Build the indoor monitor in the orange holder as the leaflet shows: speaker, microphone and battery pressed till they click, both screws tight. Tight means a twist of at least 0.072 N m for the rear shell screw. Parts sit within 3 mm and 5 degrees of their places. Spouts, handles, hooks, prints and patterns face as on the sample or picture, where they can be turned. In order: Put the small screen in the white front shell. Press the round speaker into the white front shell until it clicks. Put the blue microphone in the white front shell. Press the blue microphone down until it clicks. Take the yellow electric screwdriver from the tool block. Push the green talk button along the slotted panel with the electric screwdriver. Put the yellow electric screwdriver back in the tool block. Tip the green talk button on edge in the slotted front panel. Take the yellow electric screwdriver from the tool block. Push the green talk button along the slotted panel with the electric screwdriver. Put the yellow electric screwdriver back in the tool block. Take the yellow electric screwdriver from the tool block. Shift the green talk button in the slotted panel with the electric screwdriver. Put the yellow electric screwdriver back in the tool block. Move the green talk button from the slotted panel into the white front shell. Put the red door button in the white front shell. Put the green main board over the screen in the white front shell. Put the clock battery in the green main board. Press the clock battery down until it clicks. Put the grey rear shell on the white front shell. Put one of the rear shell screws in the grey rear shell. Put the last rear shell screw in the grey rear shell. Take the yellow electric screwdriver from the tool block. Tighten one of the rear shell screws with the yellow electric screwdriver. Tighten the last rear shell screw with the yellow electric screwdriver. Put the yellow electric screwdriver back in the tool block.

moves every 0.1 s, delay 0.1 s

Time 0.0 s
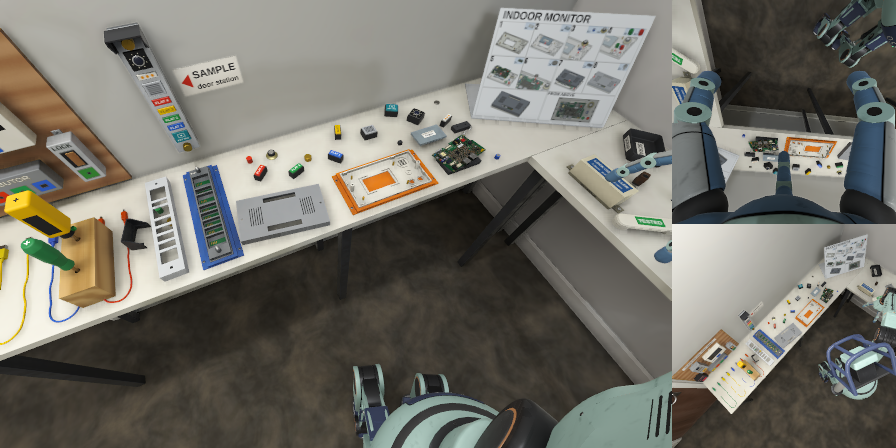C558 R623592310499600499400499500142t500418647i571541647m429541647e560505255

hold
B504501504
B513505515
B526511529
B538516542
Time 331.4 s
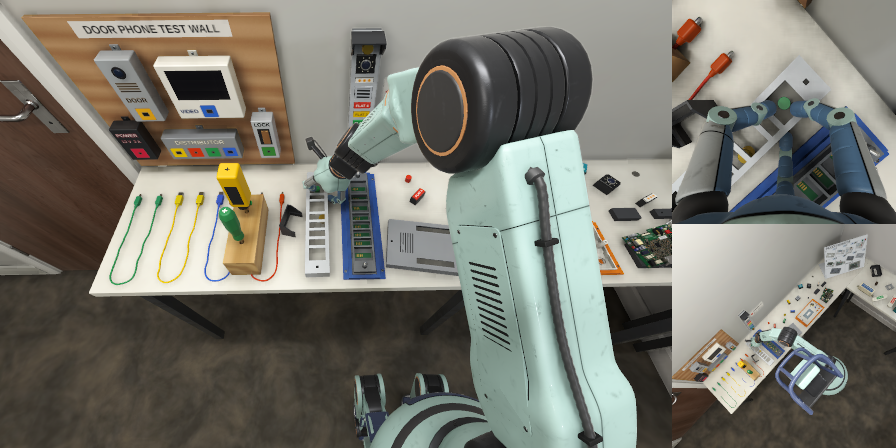C558 R489660376466588532591523533034t500481645i515509645m468522646e531539303

Ri501500500
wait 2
R497501501498500499500
R496502502496500497500t500499500
R496502502495500495500m504494499
R497503502495500494500
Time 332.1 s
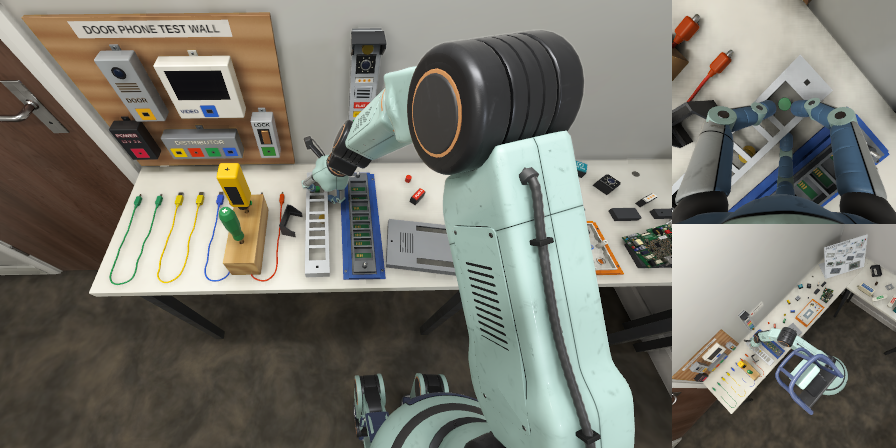C558 R489661377470591527592521532035t500481645i516509645m468523646e529540304

R497503502495501495500
R498503502496501496500
R498502502498500497500
R498501501
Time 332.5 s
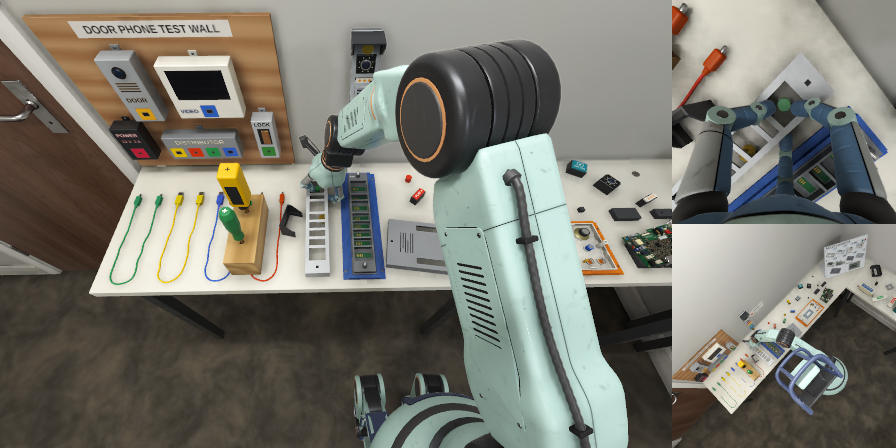C558 R489662377476595522594516531035t500480645i516509645m468522646e527542305

hold
hold
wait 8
R498502501499501499500
R498503501497501497500
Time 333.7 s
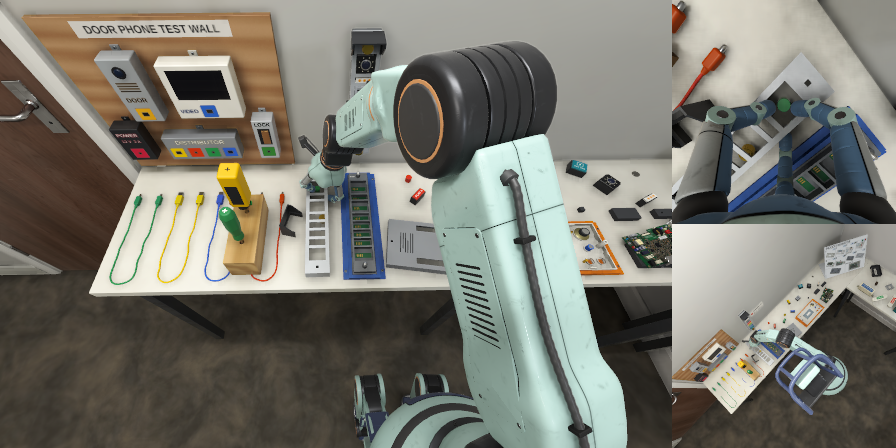C558 R489662377477595521594516531035t500480645i516509645m468521646e527543305

R497504501496500496500
R497504501496500496500t500500501
R498504502496500496500m503495500
R498504502496501496500
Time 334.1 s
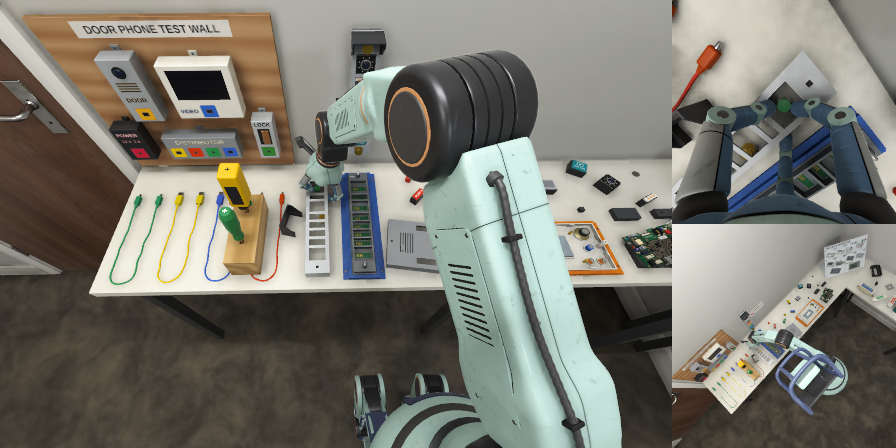C558 R488663378483597515595511530034t500480645i516509645m468521646e525546307

hold
R499503500
hold
hold
hold
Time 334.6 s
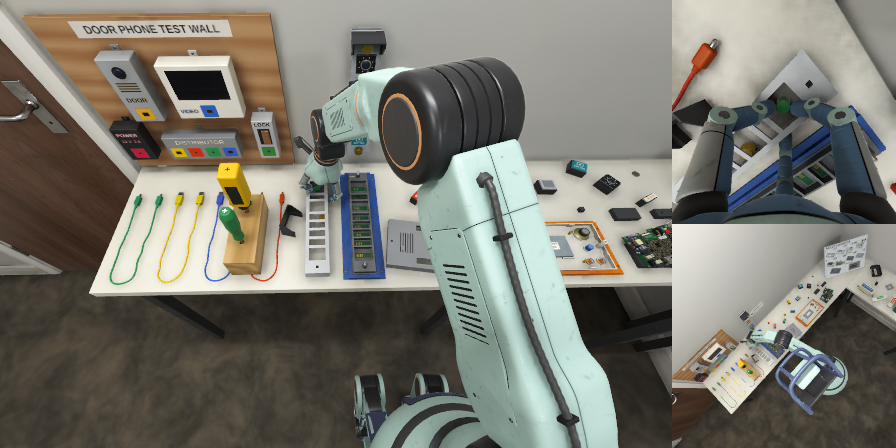C558 R489663378486598513595510529033t500481646i515508645m469521646e524547307

R498503501500500500500
hold
R498504501499500499500
hold
hold
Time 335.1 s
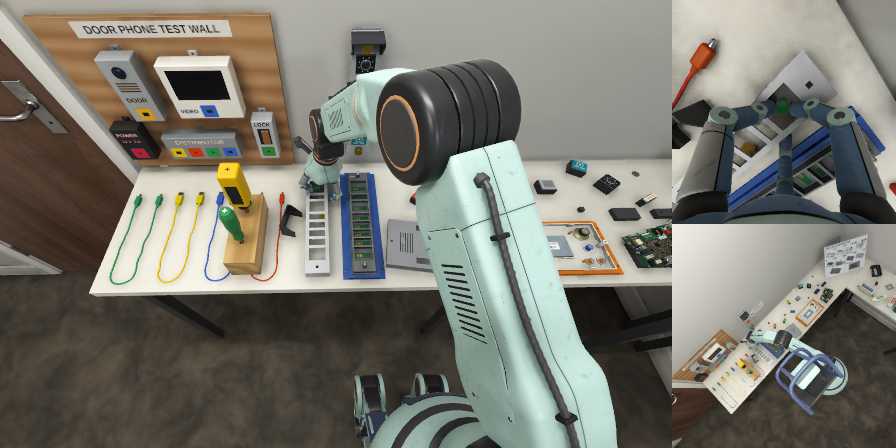C558 R488664378487598513595509530032t500481646i514508644m469521646e524548308

Rt500499500
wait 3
Rt500502499i498499500m507494499
Rt500504499i496498499m509492498
Rt500505498i496498498m510492497
R498503501
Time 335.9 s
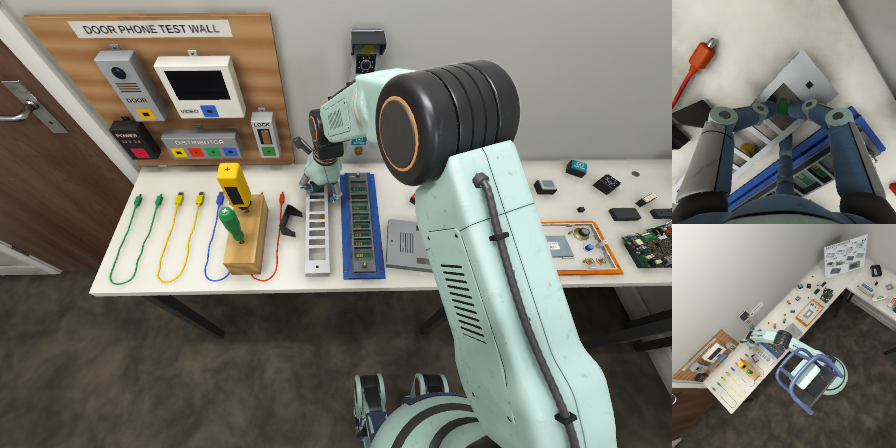C558 R489664378487598512595509530029t500483645i512507644m470520646e524548308

Rt500503499m509492498
Ri497498499
R497502502
hold
hold
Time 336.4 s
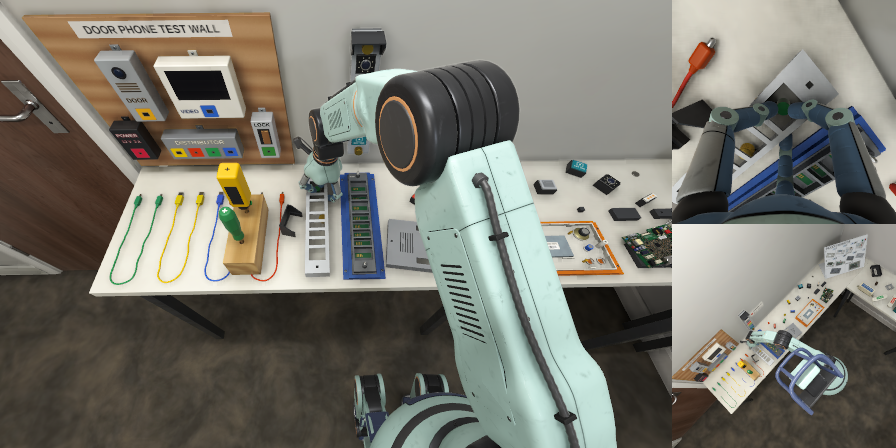C558 R488664378487598512595509530029t500483645i512507643m470521646e524548308

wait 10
R497501501
R497500501
R497499502
R498498502
R498497501i498497499
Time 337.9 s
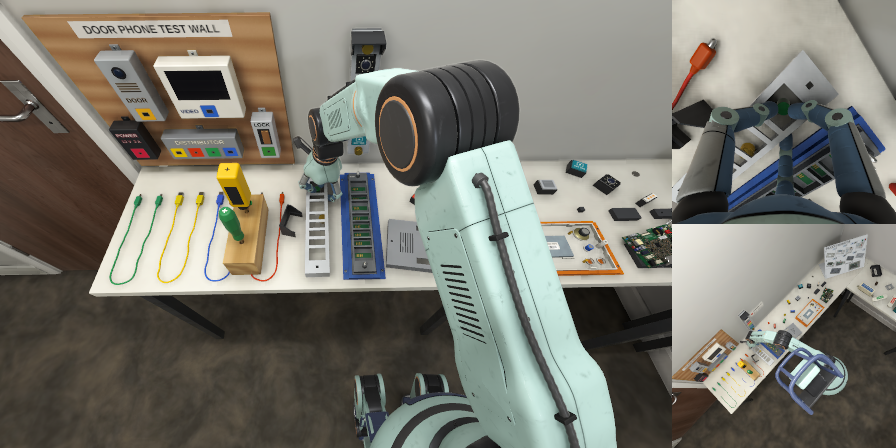C558 R488663378487598512595509530029t500484645i511508643m469521646e524548308

R497497501m511491497
hold
hold
R498498501
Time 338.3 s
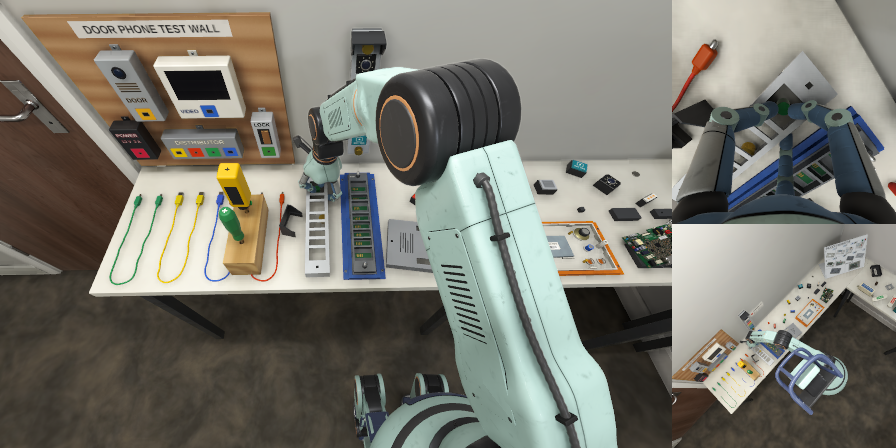C558 R488663378487598512595509530029t500484645i511508644m469521647e524547307

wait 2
R498496501502500502500
R498495501503500504500t500502499
R499495500504501505500m511490496
R499494500504501505500
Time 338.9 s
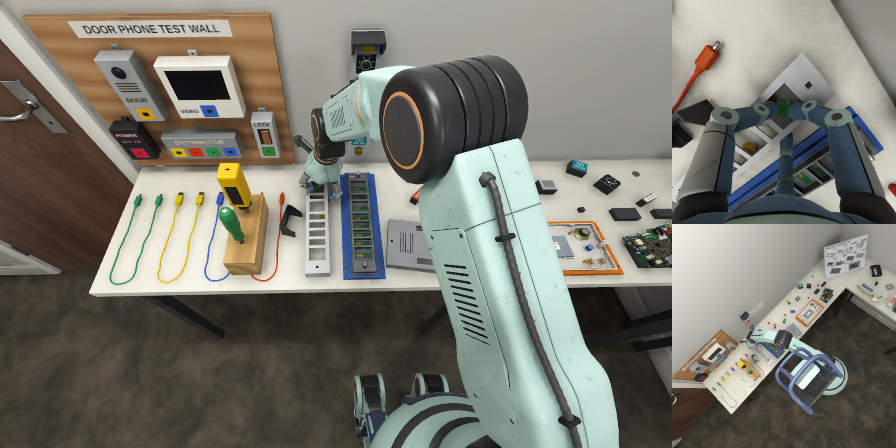C558 R488662378483597515595512530029t500484645i511508644m469522647e525545306

R499494500505500505500m511489496
R499494500505500505500i499497499
R499494500504500505500m510488496
R499494500504500505500
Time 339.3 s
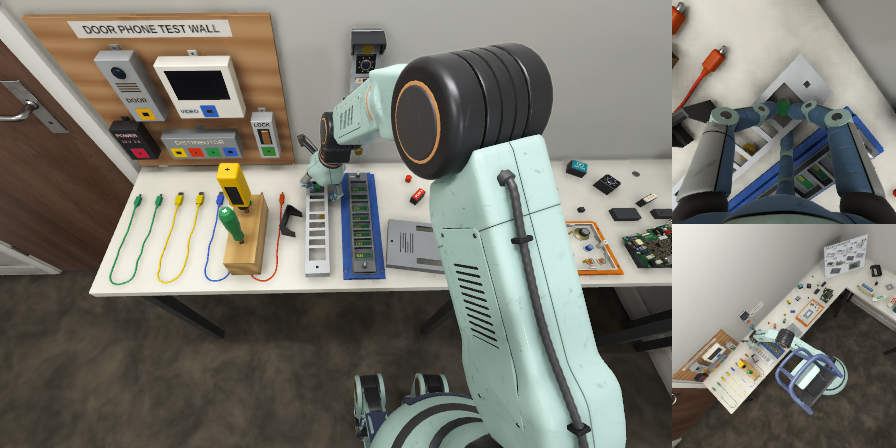C558 R488660378476595522594516531029t500483645i511507644m470523647e528542305

R499494500504500505500
R500493499504501505500i498498499
R500494499504501504500m509488496
R499495499504500504500
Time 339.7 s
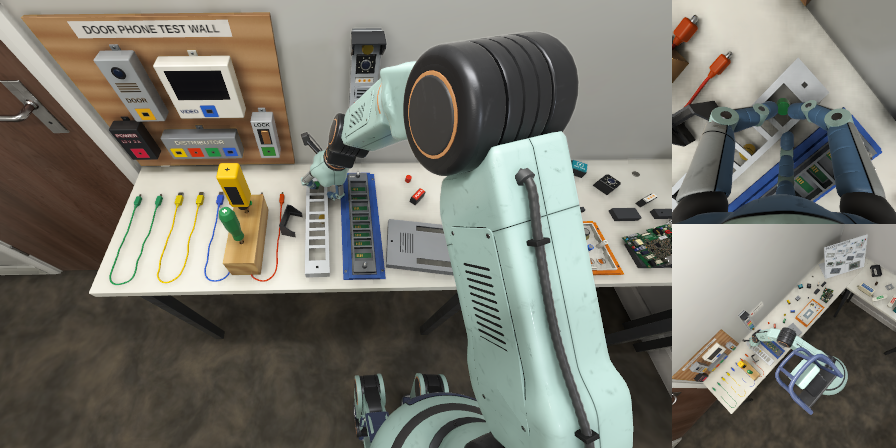C558 R489658377470591527592521532029t500483645i511508644m471522646e530539303

R499495499504500504500t500501500i501499500m504492499
R499496499503501504500
R499498500502501503500
Rt500501499i499498499m506491498
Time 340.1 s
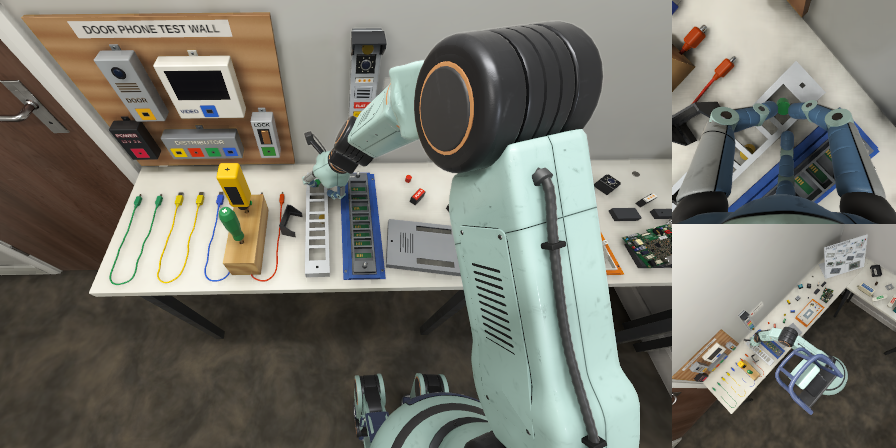C558 R489657377466588532591523533030t500483645i512508644m470523647e531537302

Rt500502499i497498499m507490498
Rt500503499i496497498m508490497
hold
Rt500502499
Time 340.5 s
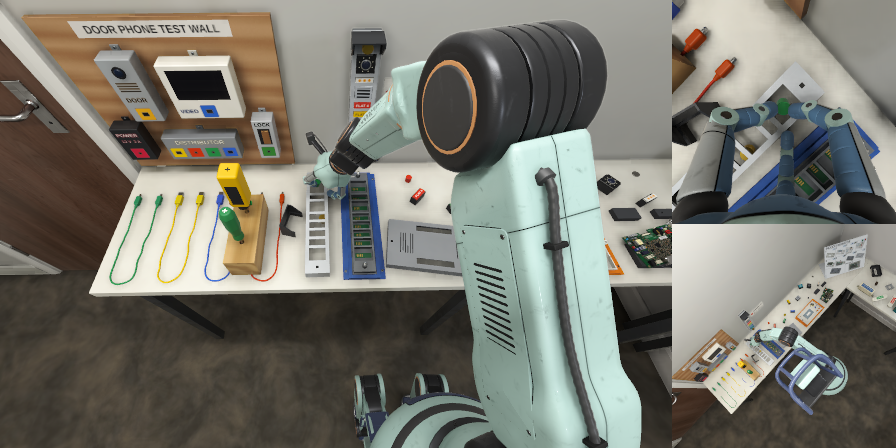C558 R489657377465588533591524533026t500485644i510506643m471522647e531537302

Rm508490497
hold
hold
hold
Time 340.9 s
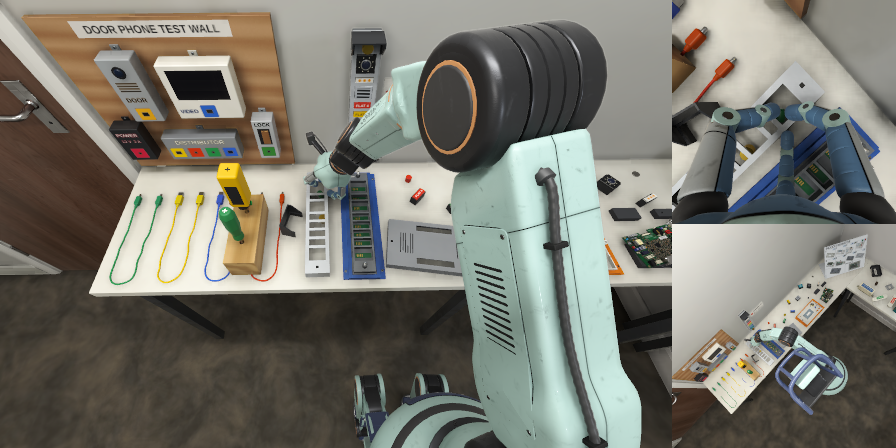C558 R489657377465588533591524533024t500486644i509505642m471522647e531537302

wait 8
Rt500498500i502501500m508492497
Rt500488502i512507503m502495498
Rt500475504i524514505m494500500
R498499500t500472502i528516503m490502500
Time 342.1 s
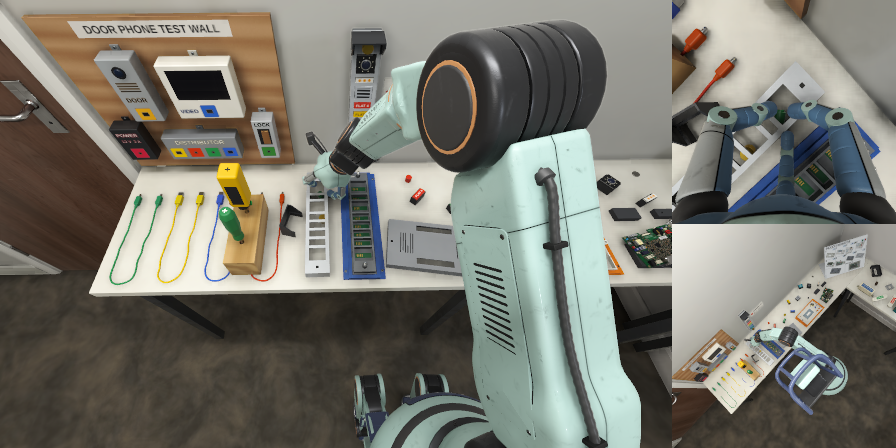C558 R489657377465588533591524533041t500474646i519511645m470523646e531537302

Rt500480501i521512502m490501501
Rm491500500
Rm493499500
hold
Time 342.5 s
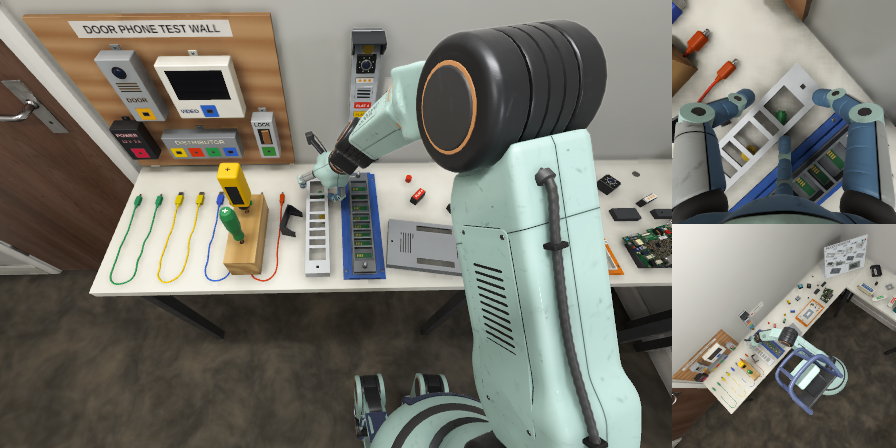C558 R489657377465588533591524533076t500454647i539523647m459524647e531537302

R500499500t500491500i508505500m489504500
R500497500t500490500i509505500m488506500
R501494499m494504500
R501492499m501501500
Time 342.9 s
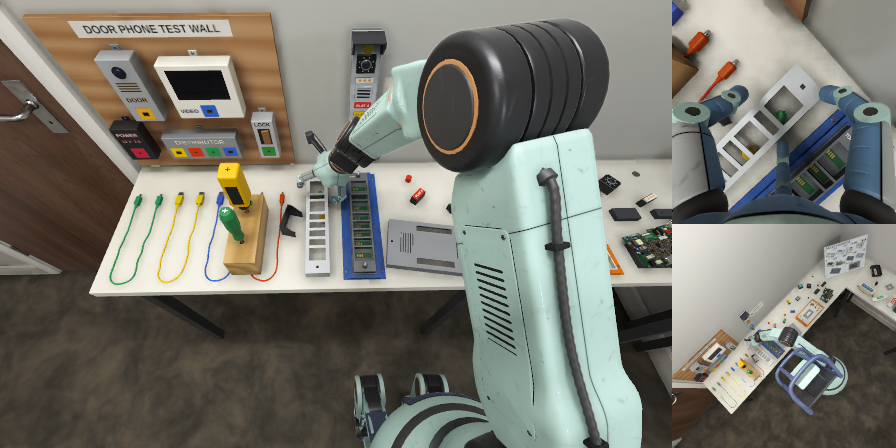C558 R489655377465588533591524533096t500445647i547527647m448528647e532536301

R502492499
R501493499
R501495499
hold
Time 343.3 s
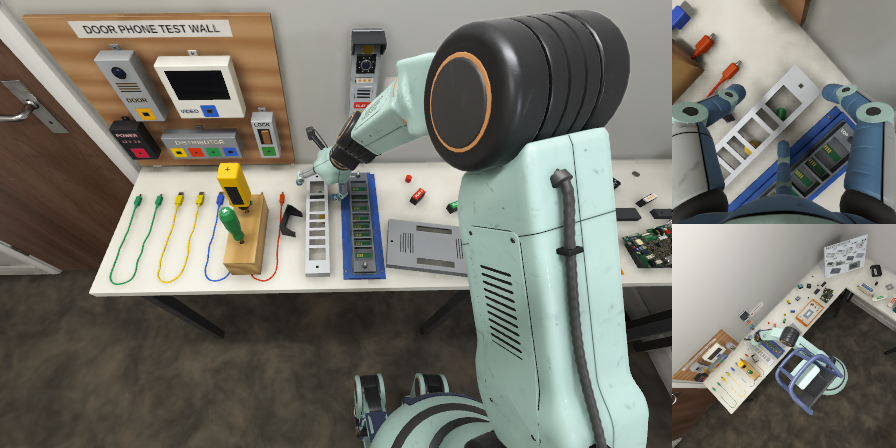C558 R490652377465588533591524533096t500444647i548528647m451528647e532534300

hold
R500500500
hold
R500499500500498499500
R499496500501495498500
R497495501503489495500
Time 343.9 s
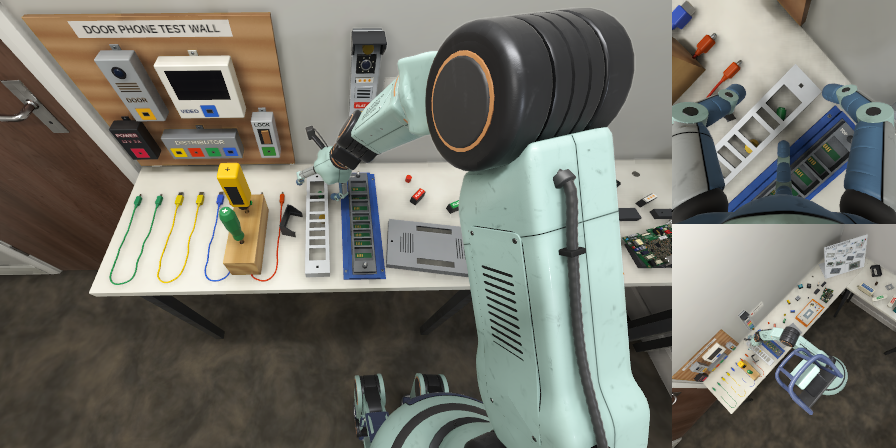C558 R490652377465588532591524534096t500444647i548528647m451528647e532534300

R494496502505480492500
R493498502506474489500
R493499502507472489500
R492499503507471489500
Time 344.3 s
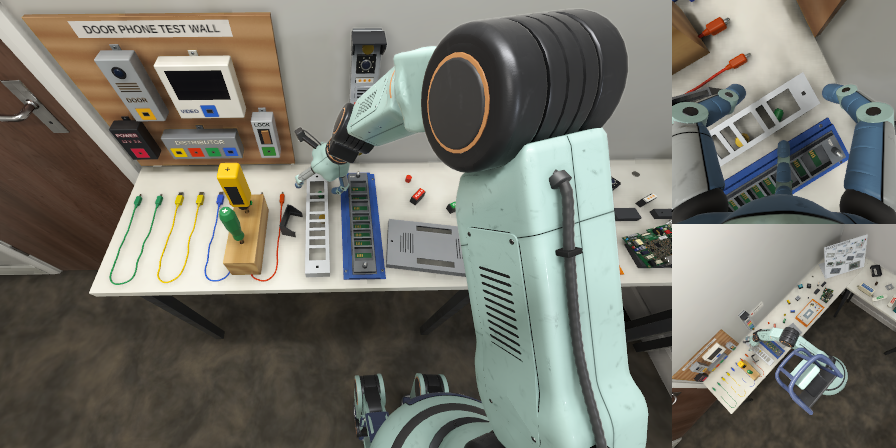C558 R487650377467590528577508563096t500444647i548528647m451528647e531535300

R492500503506470489500
R493500502506470490500
R493500502506470491500
R493500502505471491500
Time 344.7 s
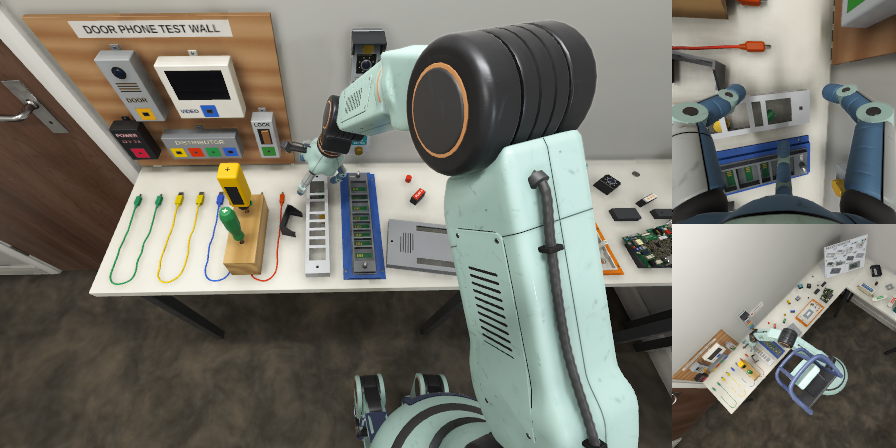C558 R484650378470593522542492590096t500444647i548528647m451528647e528538302

R492500503505470491500
R492500503506470492500
R493500502505470493500
R492499502505469493500
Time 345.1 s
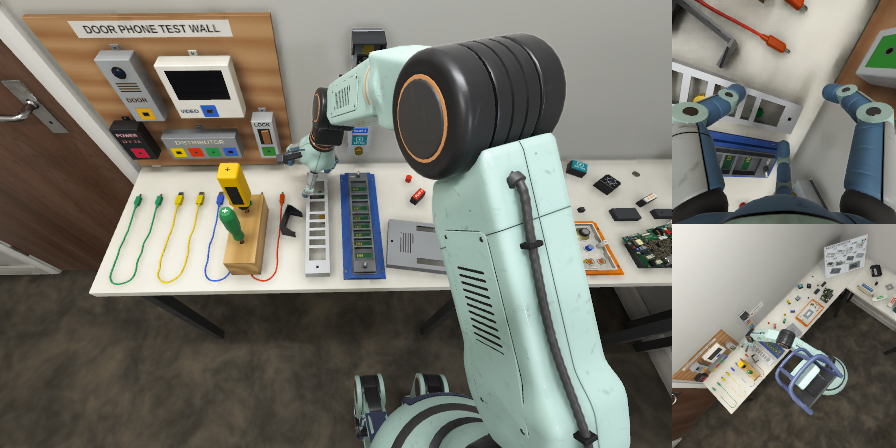C558 R481650379473595517496481598096t500444647i548528647m451528647e526541304

R492500503505469493500
R492501503504469494500
R493500503504469494500
R493500502504469495500
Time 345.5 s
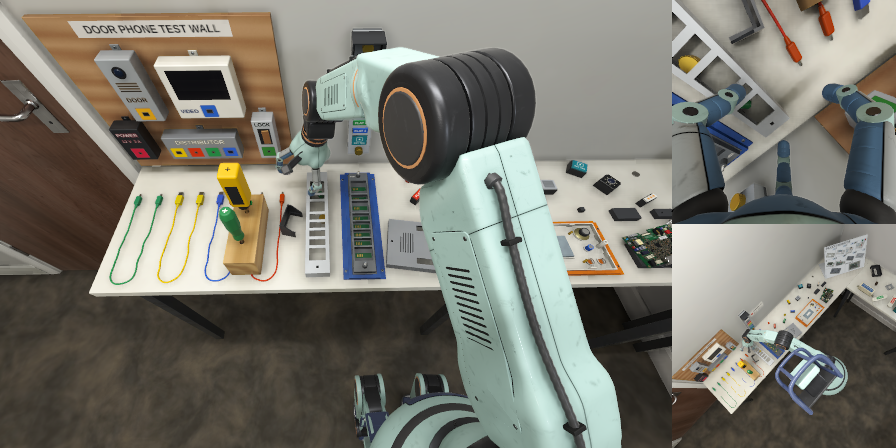C558 R478650380475596510450478584096t500444647i548528647m451528647e523546306

R492499502504469495500
R492500502504469495500
R493500502503469496500
R493503502503469497500
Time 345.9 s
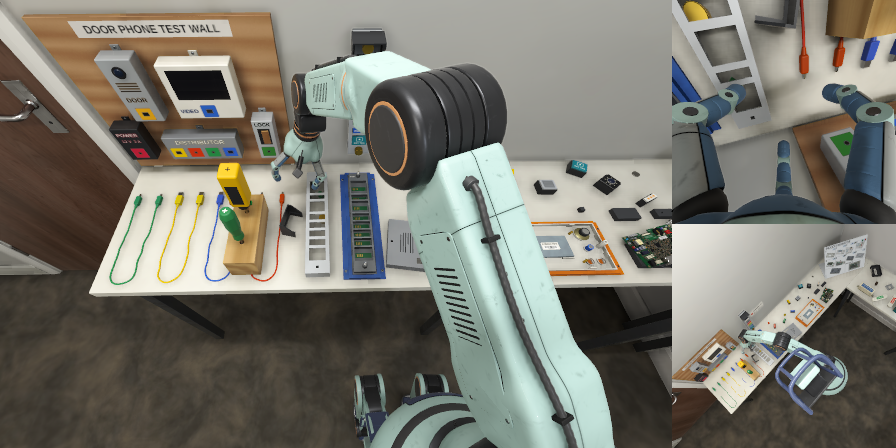C558 R475650381479598505416479550096t500444647i548528647m451528647e520550308

R493507503503470498500
R494511502502475498500
R497512501501486499500
R499510501500494499500
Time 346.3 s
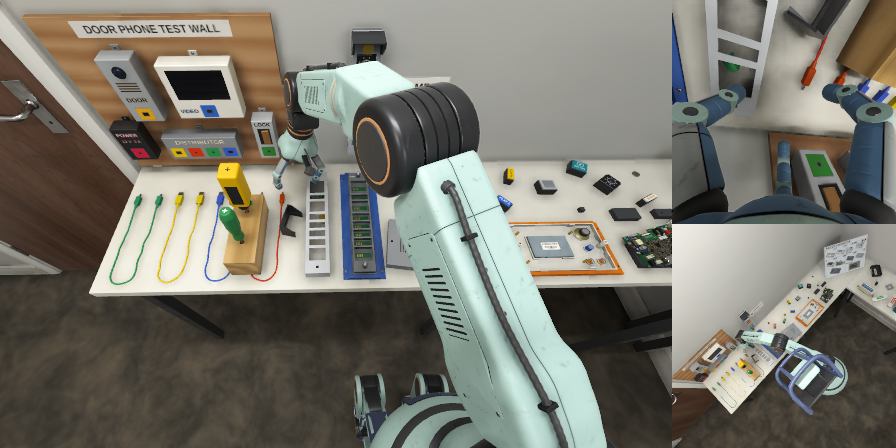C558 R472654382481598500403481512096t500444647i548528647m451528647e518557310

R500505500
hold
hold
hold
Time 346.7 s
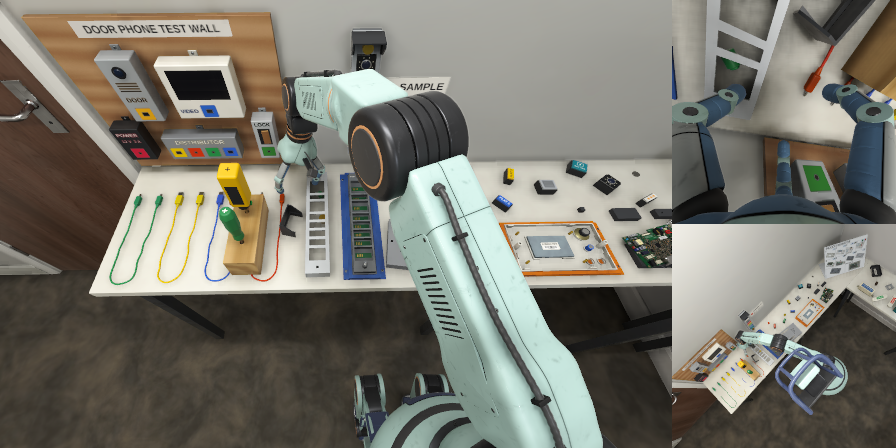C558 R472656382482598499402482509096t500444647i548528647m451528647e518558311

hold
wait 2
R499503496500500501500
R498506493
R498508494
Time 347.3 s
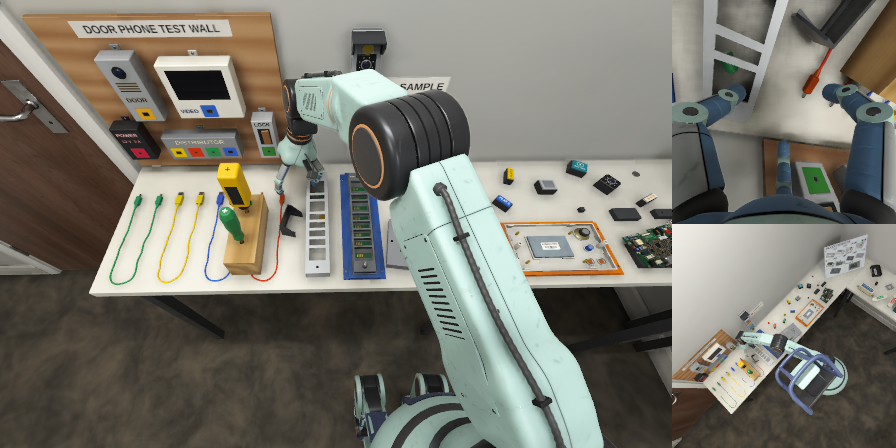C558 R471657381481598499402481509096t500444647i548528647m451528647e518558311

R498509496
R499510497
R499509498
R499507498
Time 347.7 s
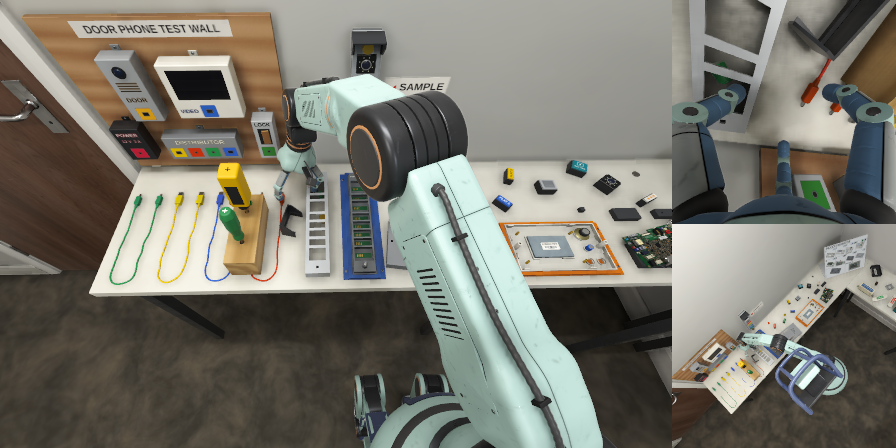C558 R471661379481598499402481509096t500444647i548528647m451528647e517558311

R499505498
R500503498
R501502499
hold
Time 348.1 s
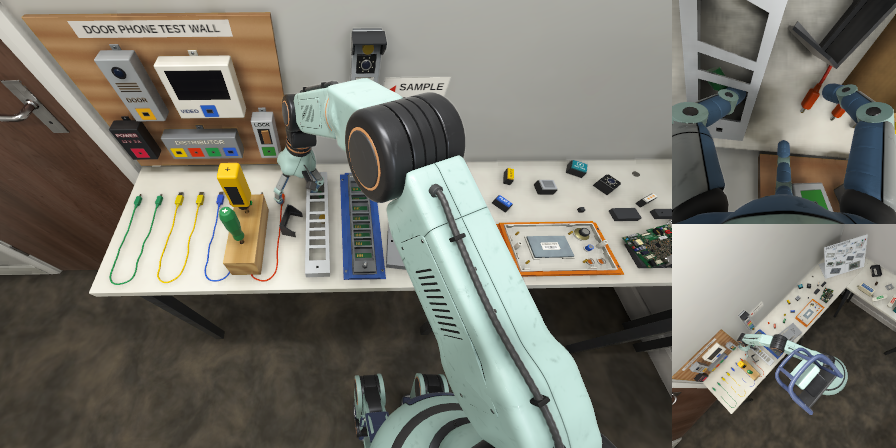C558 R471662378481598499402481509096t500444647i548528647m451528647e517558311

R502500501
hold
R501499501
R501500501
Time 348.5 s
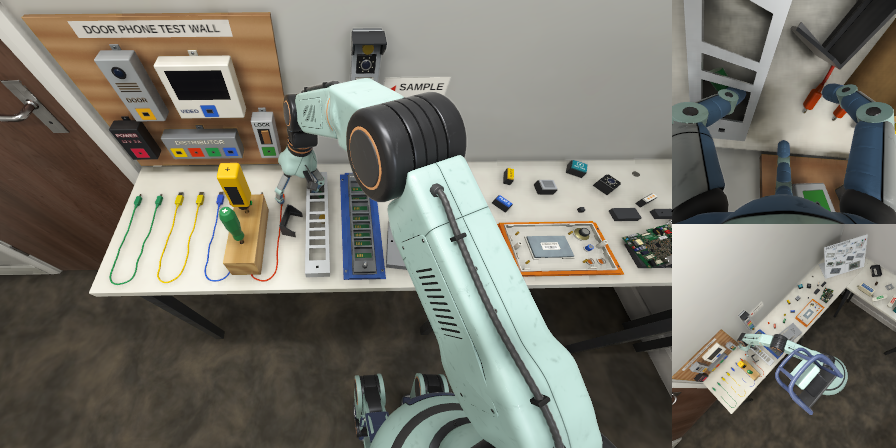C558 R471662378481598499402481509096t500444647i548528647m451528647e517558311

R502500501
R501500501
hold
R499499501
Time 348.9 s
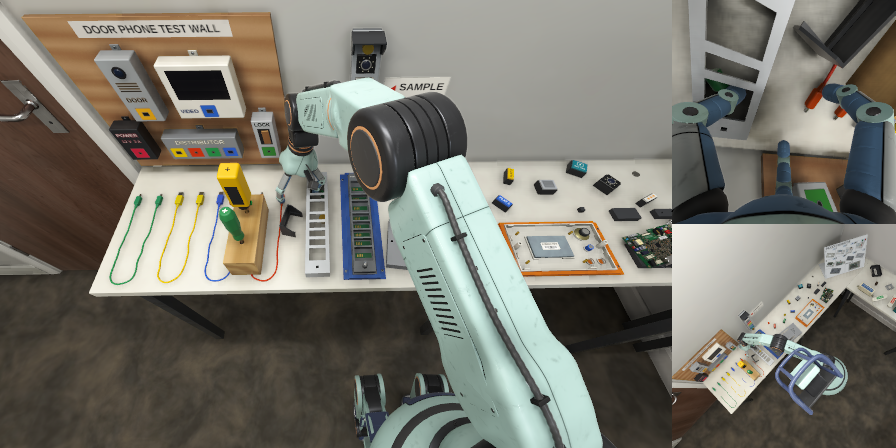C558 R472662379481598499402481509096t500444647i548528647m451528647e517559311

R499498502
R499495502
R499492502
R501489503
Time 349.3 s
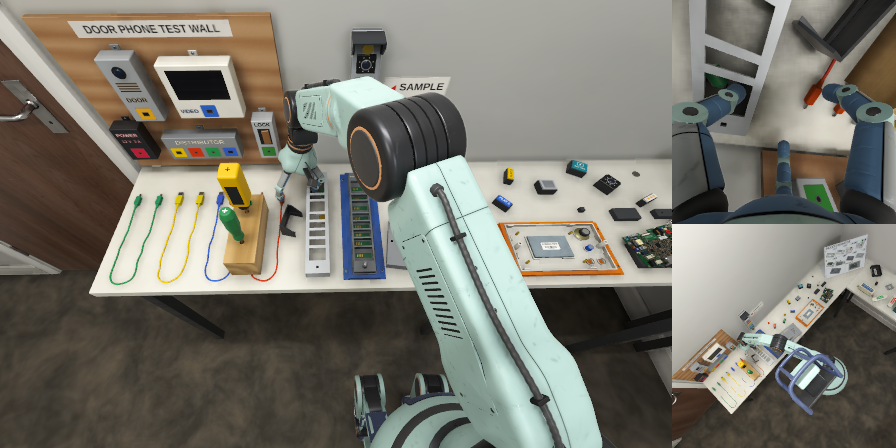C558 R471661380481598499402481509096t500444647i548528647m451528647e517559311

R503489503
R502493502
hold
hold
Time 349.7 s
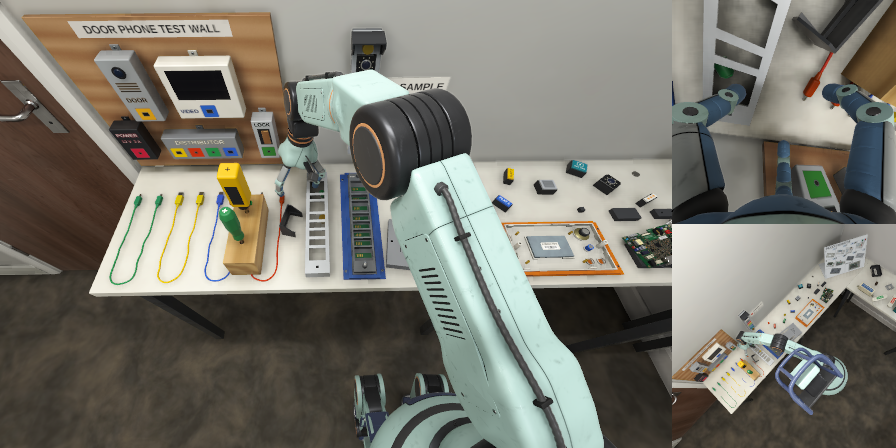C558 R472657381481598499402481509096t500444647i548528647m451528647e518557311

hold
hold
R504500498
R507501496
R508502496
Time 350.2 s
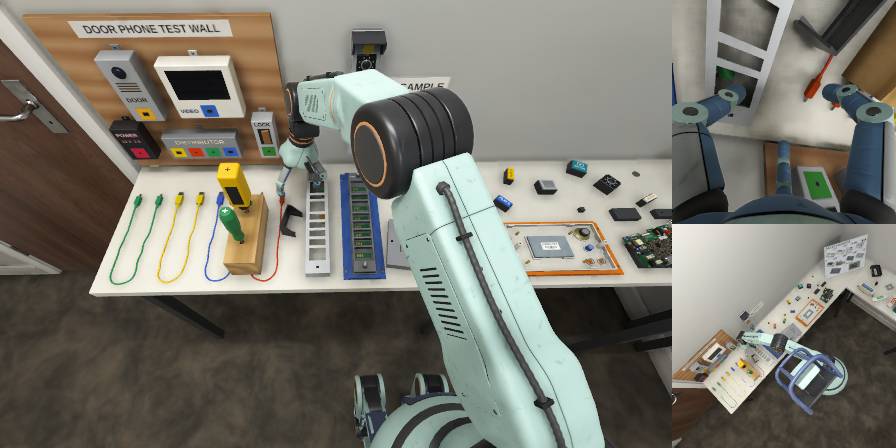C558 R473657380481598499402481509096t500444647i548528647m451528647e519556310

R508503496
R505503497
R502503498
R501503499
